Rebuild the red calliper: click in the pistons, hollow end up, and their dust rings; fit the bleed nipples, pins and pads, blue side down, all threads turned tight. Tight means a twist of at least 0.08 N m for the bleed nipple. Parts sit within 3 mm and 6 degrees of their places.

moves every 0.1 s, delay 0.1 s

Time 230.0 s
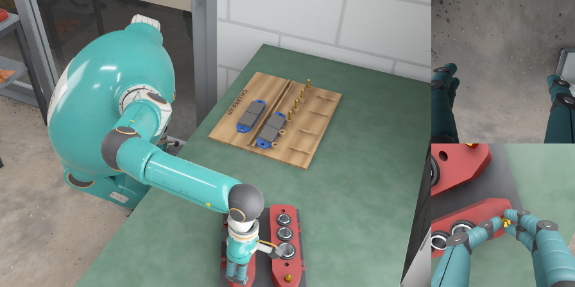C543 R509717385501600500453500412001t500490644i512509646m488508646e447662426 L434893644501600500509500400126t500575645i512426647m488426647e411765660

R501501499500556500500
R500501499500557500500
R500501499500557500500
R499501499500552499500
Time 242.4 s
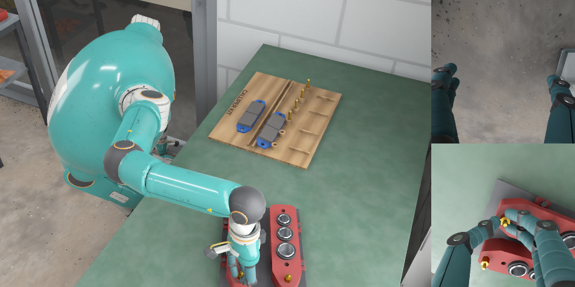C543 R509717384500600500464500593005t500488646i512510648m488509647e447670423 L434893644501600500509500400126t500575645i512426647m488426647e411765660

R499500499500544500500t500512495i500492496m500491497
R499500500500554500500
R498500500500556500500t500510496e498499501
R499500500500556500500t500511495i500491496
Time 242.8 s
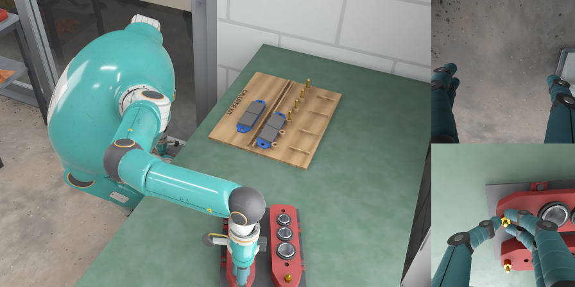C543 R509717383499600500517500599002t500490646i512510647m488509647e447669423 L434893644501600500509500400126t500575645i512426647m488426647e411765660

R499500501500555500500t500512495i500490496m500491496
R499500501500556500500t500513493i500489495m500489495
R499500501500556499500t500511495i500491496m500491496
R499500502500556500500t500510496i500492497m500493497
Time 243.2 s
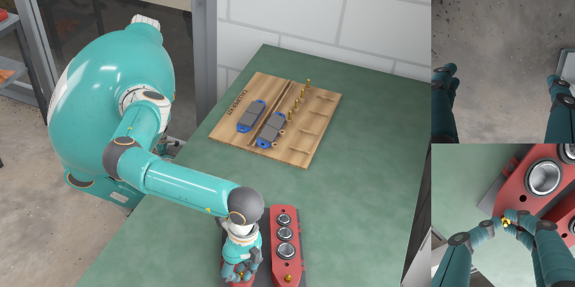C543 R508718384499600500584500555002t500490645i512510647m488508647e446668423 L434893644501600500509500400126t500575645i512426647m488426647e411765660

R500500502500556500500t500509496e499499501
R500500502500556500500t500511496m500492497
R500500501500556500500t500512494i500491496m500491496
R501500501500556500500t500513494i500490496m500490496
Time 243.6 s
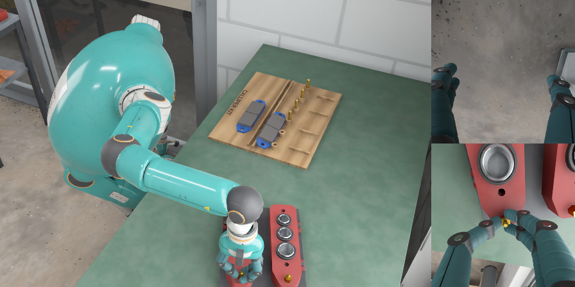C543 R508718384500600500599500486002t500490646i512509647m488508647e446666424 L434893644501600500509500400126t500575645i512426647m488426647e411765660

R501500501500556500500
R501500501500555499500t500513494
R502500501500555499500
R502500500500556500500e501498501
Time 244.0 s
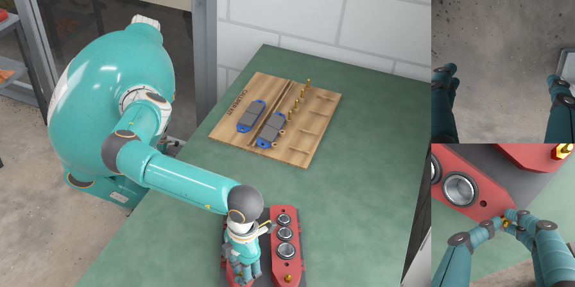C543 R508718385500600500548500412001t500490645i512509647m488508647e446664425 L434893644501600500509500400126t500575645i512426647m488426647e411765660

R502500500500556500500t500512494m500491496
R502500499500556500500t500513494m500490496
R501500499500556500500
R501500499500556500500
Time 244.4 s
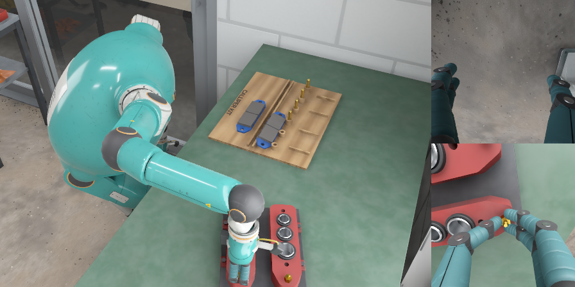C543 R509718385500600500469500405001t500490645i512509647m488508647e447663426 L434893644501600500509500400126t500575645i512426647m488426647e411765660

R501500498500556499500
R501500498500556499500t500512494i500491496m500491496
R500500498500556500500t500513494i500490496m500490496
R500500498500556500500e503497501
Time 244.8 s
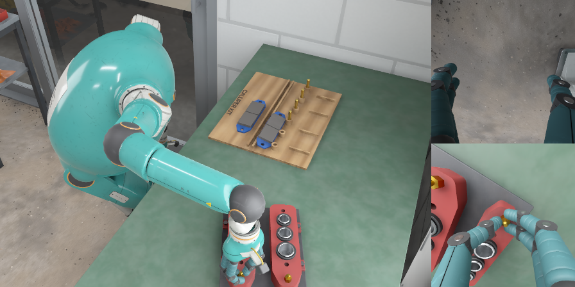C543 R510718385501600500414501450001t500490645i512509647m488508647e448660427 L434893644501600500509500400126t500575645i512426647m488426647e411765660

R500500498500552500500
R499500498500533500500
R499500499
hold
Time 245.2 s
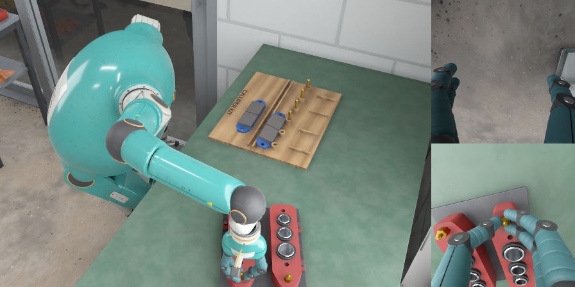C543 R510718384500600500403500526001t500490645i512509647m488508647e449659428 L434893644501600500509500400126t500575645i512426647m488426647e411765660

R499500499500500500500
Rt500510496i500492497m500492497
R500500500500497500500t500503499i500497499m500497499
R500499500500495500500t500499500i500501500m500501500
R500499499500495500500t500498500i500502500m500502500
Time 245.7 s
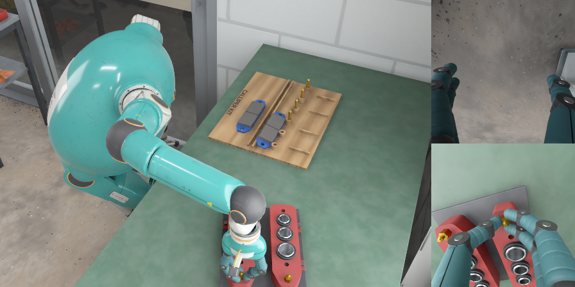C543 R510718384500600500404500527002t500490646i512509647m488508647e449659428 L434893644501600500509500400126t500575645i512426647m488426647e411765660

R499499499500493500500t500497500i500503500m500503500
R499500500499474500500t500496500i500504500m500504500
R499500501499453500500t500493499i500508499m500510499
R499500501500443501500i500506499m500510499
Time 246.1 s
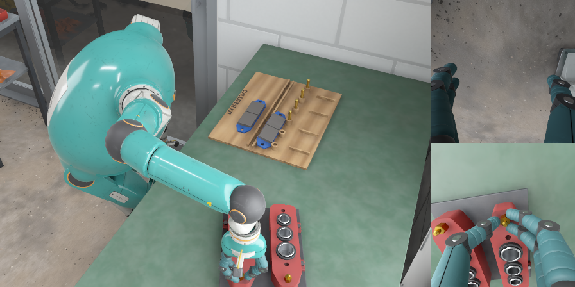C543 R510717384500600500400500508009t500486646i512513647m488511647e449659427 L434893644501600500509500400126t500575645i512426647m488426647e411765660

R499500501500441501500t500496500
R500500501500440500500i500501500m500502500
R499500501500440500500m500499500
R499500501500441500500e497508496
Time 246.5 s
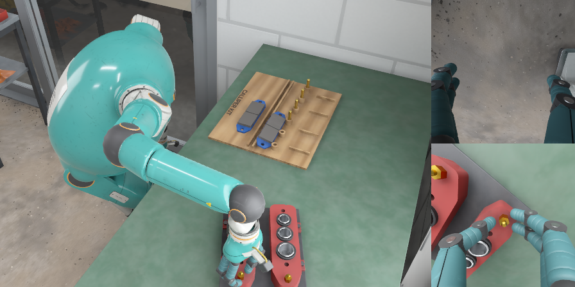C543 R509717385500600500429500430022t500480645i512518646m488520646e447661426 L434893644501600500509500400126t500575645i512426647m488426647e411765660

R499500501500441500500
R499500501500441501500m500499501
R499500500500441501500
R500501499500440500500
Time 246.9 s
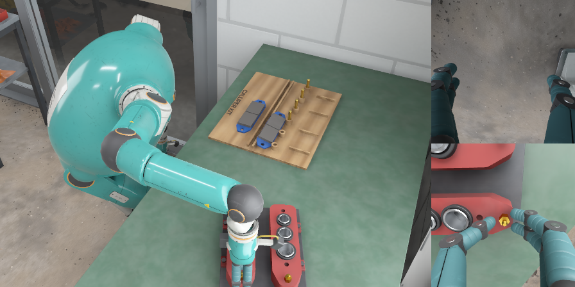C543 R509717385500600500508500400021t500480646i512518646m488519646e446664425 L434893644501600500509500400126t500575645i512426647m488426647e411765660

R499500499500440500500
R499500499500441500500
R500500499500441500500
R500500499500441500500
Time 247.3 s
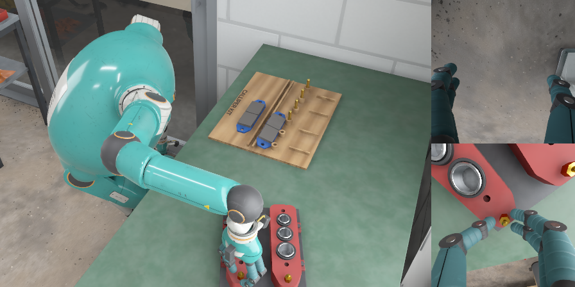C543 R508717385500600500582500443021t500480646i512518646m488518647e446665425 L434893644501600500509500400126t500575645i512426647m488426647e411765660

R500500499500441501500e501507497
R500500499499441501500
R501500499500440500500
R500500499500440500500
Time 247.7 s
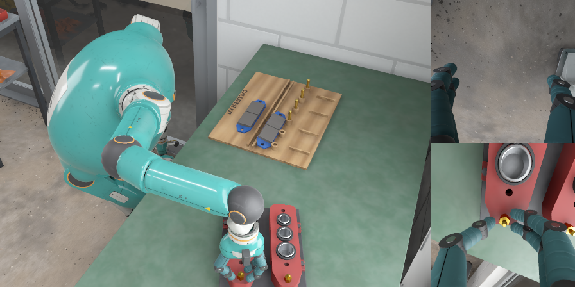C543 R508717384500600500599500515021t500480646i512518646m488518647e446667423 L434893644501600500509500400126t500575645i512426647m488426647e411765660

R501500499500441500500
R501500500500441500500
R501500500500441500500
R501500500499441500500e501506497
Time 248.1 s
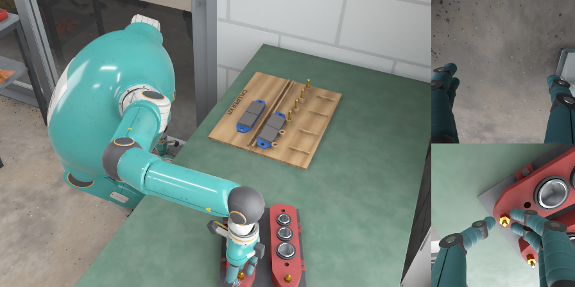C543 R509717384500600500542500591021t500480646i512518646m488518647e447668423 L434893644501600500509500400126t500575645i512426647m488426647e411765660

R502501499499444500500
R502501499500464500500
hold
hold
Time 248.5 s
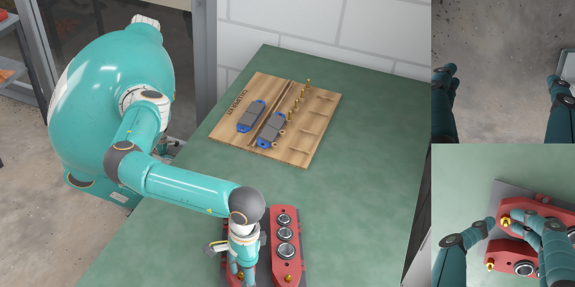C543 R509718383500600500470500595021t500480646i512518646m488518647e447670422 L434893644501600500509500400126t500575645i512426647m488426647e411765660

hold
R499499500500502500500t500505500i500496500m500494500
R499499501500503501500
R499499501500503501500t500505500i500495500m500494500
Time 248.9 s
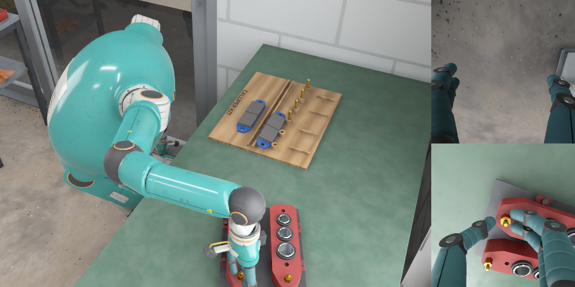C543 R509718383500600500469500595019t500481646i512518646m488517647e447670422 L434893644501600500509500400126t500575645i512426647m488426647e411765660

R500500500500502500500t500505500i500495500m500494500
R500500499500502500500t500505500i500495500m500494500
R500500500500502500500t500505500i500495500m500494499
R500500500500502500500t500501500i500495500m500499499
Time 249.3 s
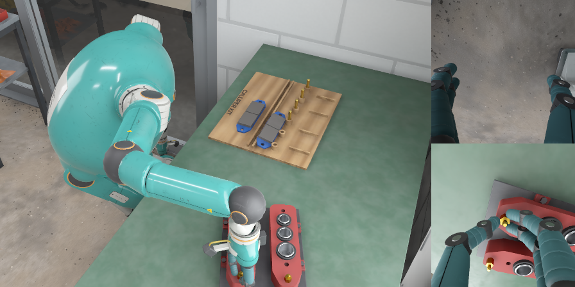C543 R509717384499600500473500596006t500488646i512512647m488511648e447670422 L434893644501600500509500400126t500575645i512426647m488426647e411765660

R499500500500506500500i500495500
R499501500500525500500i500494499
R499501500500546500500t500506498i500497499m500495499
R498500500500557500500t500511496i500495498m500491497
